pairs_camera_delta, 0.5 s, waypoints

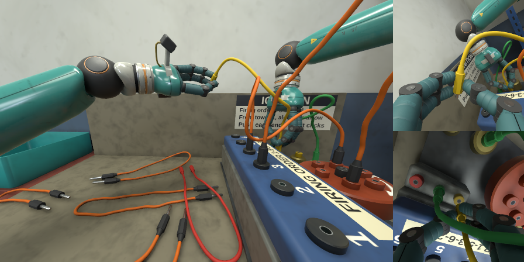R 235 28 376, -10 99 7, 49 11 -87, 0, tips 0 -10 146, 12 9 147, -12 5 145. L 36 -129 341, 89 -14 43, 38 73 -56, 8, tips 0 13 145, 12 -11 147, -12 -13 146. Base. Head -4 13. Camera 1072, 0 -97 -23

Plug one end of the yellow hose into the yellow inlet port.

R: position x=+0 y=+15 z=+3 rotation rx=+1.7 ry=+0.2 rz=-0.5 thumb thumb_x=+0 thumb_y=+3 thumb_z=-1 index index_x=+0 index_y=-17 index_z=-8 middle middle_x=+0 middle_y=+1 middle_z=+1 | L: position x=+0 y=+0 z=+0 grip=-8 thumb thumb_x=+0 thumb_y=-10 thumb_z=-4 index index_x=+0 index_y=+9 index_z=-4 middle middle_x=+0 middle_y=+9 middle_z=-4 | base forward=+0 left=+0 turn_left=+0.0
